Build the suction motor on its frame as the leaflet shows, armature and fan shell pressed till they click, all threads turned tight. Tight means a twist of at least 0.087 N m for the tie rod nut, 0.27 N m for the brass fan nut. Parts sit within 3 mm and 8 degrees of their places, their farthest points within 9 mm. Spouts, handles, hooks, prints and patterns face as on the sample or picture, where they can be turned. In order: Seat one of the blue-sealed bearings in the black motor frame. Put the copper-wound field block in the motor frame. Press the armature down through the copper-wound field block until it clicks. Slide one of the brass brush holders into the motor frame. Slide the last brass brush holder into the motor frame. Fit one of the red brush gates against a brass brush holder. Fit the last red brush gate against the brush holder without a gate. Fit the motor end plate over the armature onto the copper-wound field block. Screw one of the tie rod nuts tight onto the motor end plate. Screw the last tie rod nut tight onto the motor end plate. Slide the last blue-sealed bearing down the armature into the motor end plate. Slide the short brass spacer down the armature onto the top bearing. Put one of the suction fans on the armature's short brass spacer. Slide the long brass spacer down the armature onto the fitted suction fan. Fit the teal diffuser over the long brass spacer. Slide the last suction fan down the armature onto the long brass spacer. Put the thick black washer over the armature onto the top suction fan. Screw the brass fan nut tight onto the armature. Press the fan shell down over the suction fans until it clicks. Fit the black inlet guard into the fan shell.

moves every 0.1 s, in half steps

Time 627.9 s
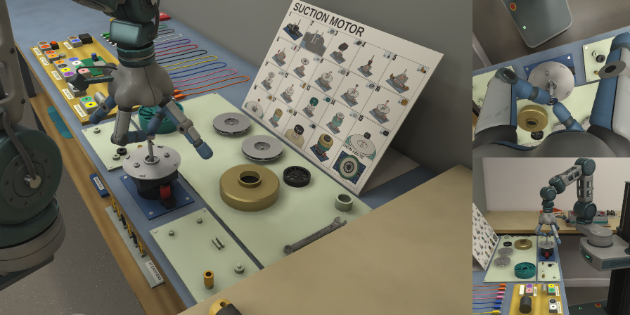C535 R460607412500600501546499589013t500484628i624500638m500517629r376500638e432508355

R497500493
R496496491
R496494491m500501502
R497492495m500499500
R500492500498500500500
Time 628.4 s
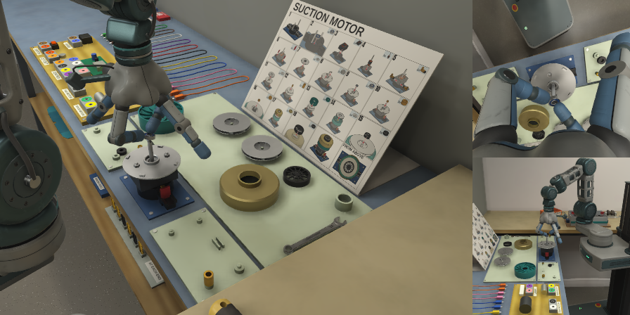C535 R459605411500600500546500589016t500484628i624500638m500519631r376500638e431508353

R504492503m500497497
R505494505
R507496507m500498497
hold
hold
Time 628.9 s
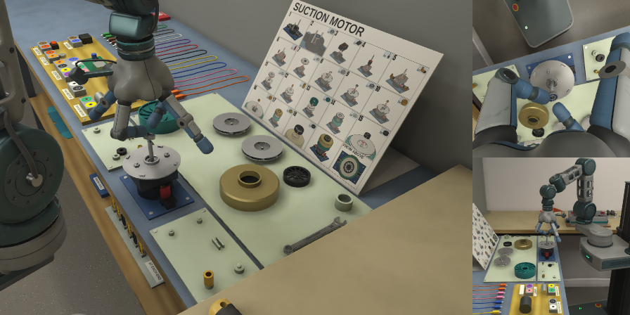C535 R460604412500600499546501589013t500484628i624500638m500516628r376500638e431508354

hold
Rt500501500m500499500
Rt500503498i499500501m500496497r502500502
Rt500502500i500500499m500497500r500500501
R500502502t500503497i498500501m500494495r503500503
Rt500500501i501500499m500500501r499500499
Rt500500501r499500499
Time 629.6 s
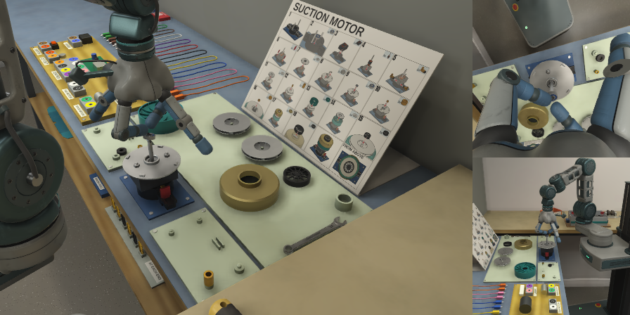C535 R460604412500600499546501589005t500487626i623500639m500512625r377500639e431508355

hold
hold
R502502500502502500500m500500501
R502506500
R500508498
R500508500
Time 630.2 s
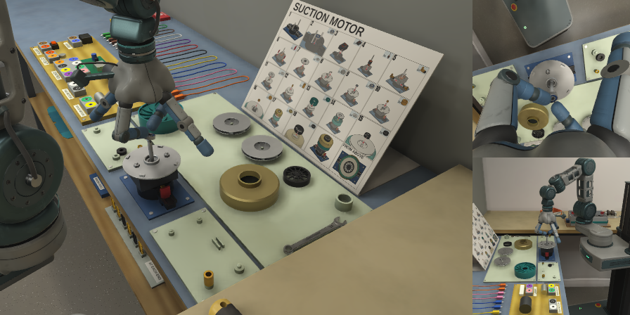C535 R460605412500600500547500588007t500487628i625500637m500513628r376500638e432508355

R500506500
R500506500
R500508500
R500508500
R500508500
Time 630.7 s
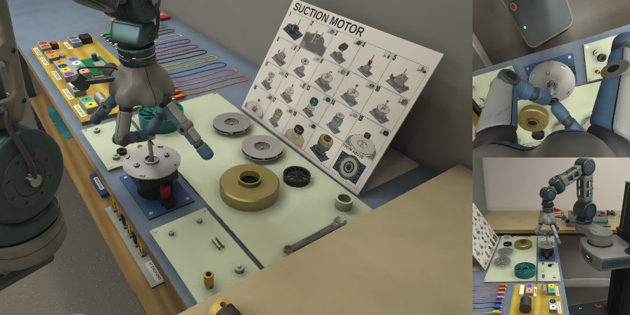C535 R460607412500600500547500588007t500487627i625500638m500513627r376500638e432508355

R500508500
R500508500t500501500
hold
R500500500
Rm500501503
hold
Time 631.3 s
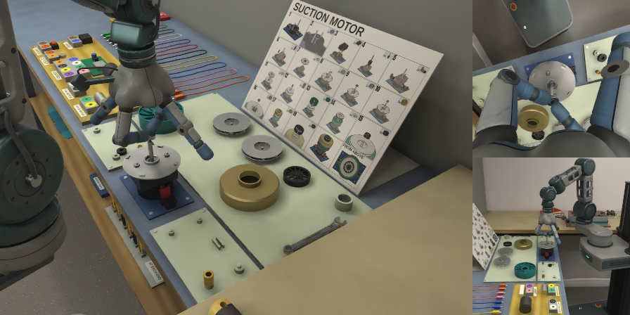C535 R460607412500600500547500588007t500487628i625500638m500513627r376500638e432508355

hold
Rm500501503
Rt500501499
R500502500
R498502498500498502500
R497502495t500502499
hold
R499506496m500501503
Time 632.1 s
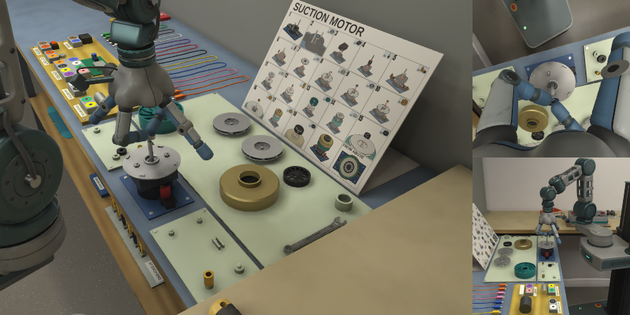C535 R460607412500600500546500589006t500488627i625500638m500513627r376500638e432508355

R500508500
R500508502
R502508502t500499500
R502510502m500502504
Rt500499501m500503504
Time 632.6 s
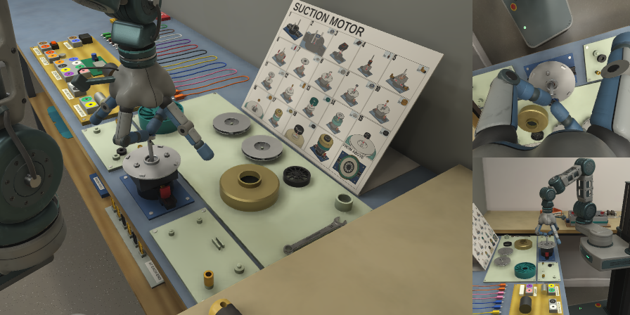C535 R460607412500600500546500589005t500487627i625500638m500512626r376500638e432508355

Rt500500501
Rm500504505
Rm500504506
hold
Rm500505507
hold
R500506500
R498502498m500506507
R497498495m500506508
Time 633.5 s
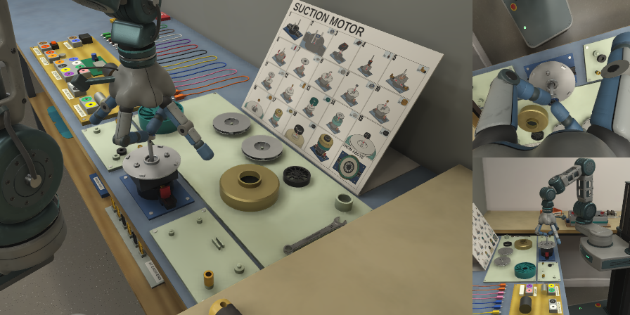C535 R460607412500600500546500589007t500487628i625500638m500513627r376500638e432508355

R497494495t500501500
R497494495
R498494498
R500494500m500502502
R502494502t500499500m500500499
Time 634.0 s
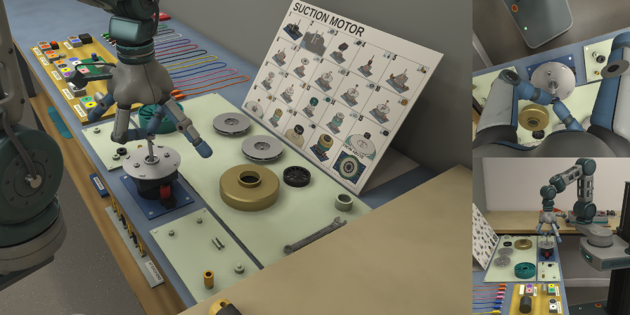C535 R460605411499600500546500589011t500488628i625500638m500517633r376500638e431508354

Rm500497496
R500500500m500496495
Rm500497496
Rt500496500m500503498
R502500502t500489500m500511499
